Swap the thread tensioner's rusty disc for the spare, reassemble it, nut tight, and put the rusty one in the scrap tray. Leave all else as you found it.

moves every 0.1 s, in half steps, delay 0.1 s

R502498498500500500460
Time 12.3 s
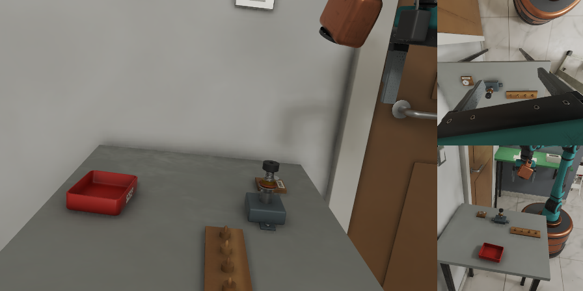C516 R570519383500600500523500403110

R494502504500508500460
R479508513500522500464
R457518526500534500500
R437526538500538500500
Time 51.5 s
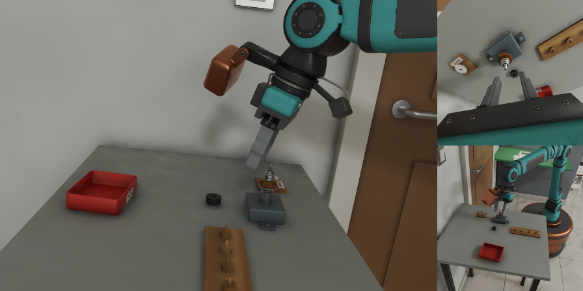C516 R524551409472595511464500407039

R530484495509534518500
R520496497509528514500
R512504498508520512500
R504506498504512506500
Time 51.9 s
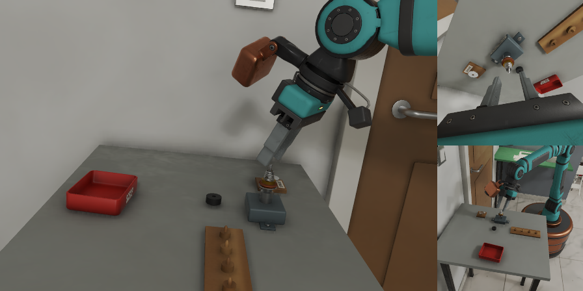C516 R529549408465591523445500417039

hold
hold
hold
R504508498
R502520500
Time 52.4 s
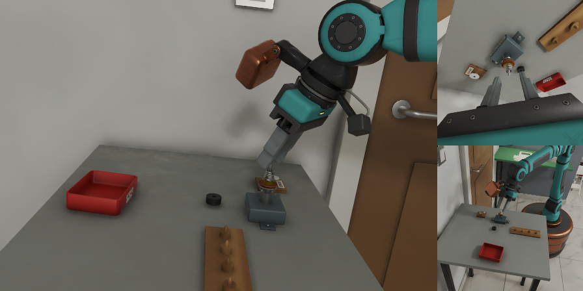C516 R529550408464590524443500418039

R502528500
R502526500
R502522498
R502516498
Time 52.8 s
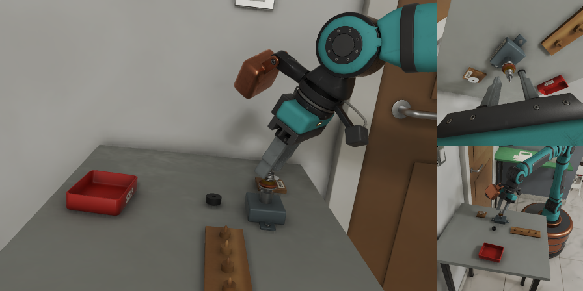C516 R529555408464590524443500418039

R502508498
hold
hold
R502498498500500500461
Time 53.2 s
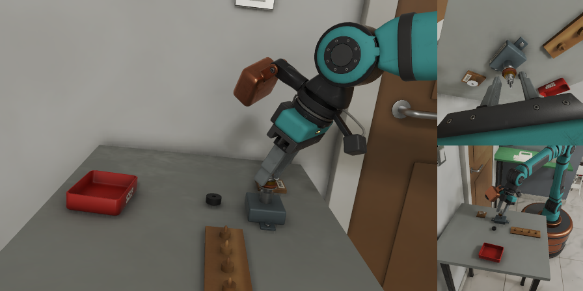C516 R529557408464590524443500418039

hold
hold
hold
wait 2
R502478498
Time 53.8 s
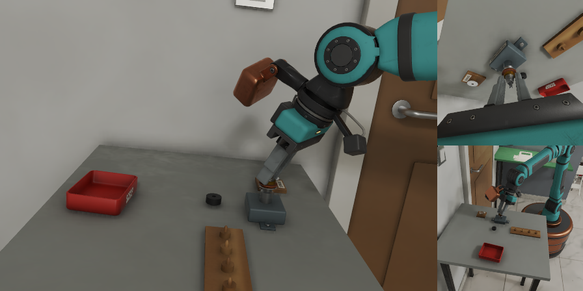C516 R529557408465590524443500418021

R502460498
R504444498
R506442496
R513458486
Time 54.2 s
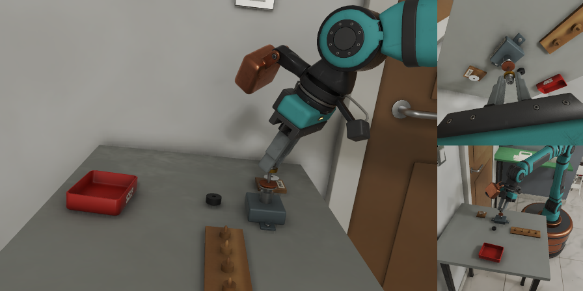C516 R529551408465590524443500418021

R521480473502498500500
R534516453502496500500
R544544440
R551568432500496500500
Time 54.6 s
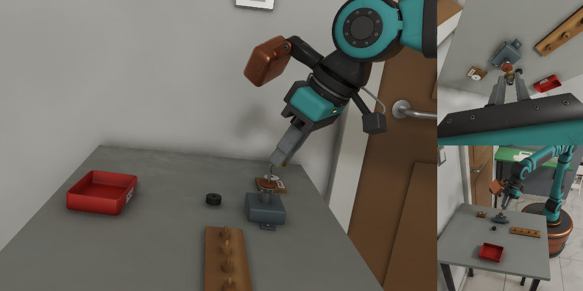C516 R533549402464590525444500417020

R551576432
R542574442498496500500
R534566455
R521550473
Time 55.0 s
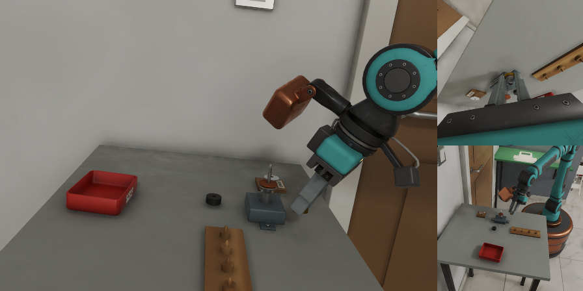C516 R542564390463590524446500416020

R513538484500498500500
R506526492
R504518496500498500513
hold
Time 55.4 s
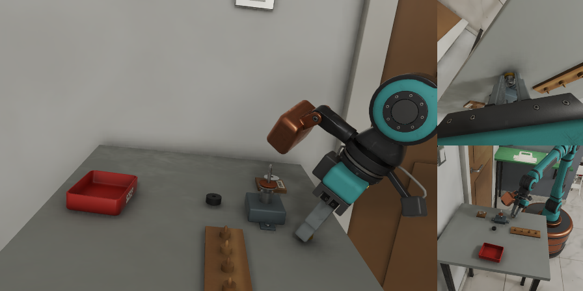C516 R543571388463590523447500415021

R502502498
hold
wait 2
R502480500500500500513
R500462502
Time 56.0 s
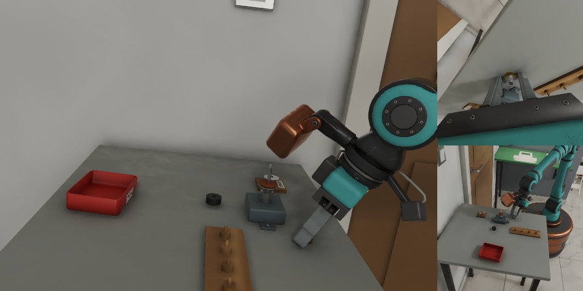C516 R543572388463590523447500415033

R491440514500502500500
R481428527
R466422547500504500500
R458424558
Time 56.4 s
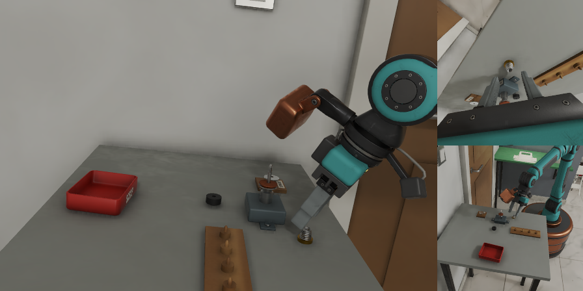C516 R541563390464590523446500416046

R453436566500504502500
R453448566502504502500
R460470557
R468488545502504500500
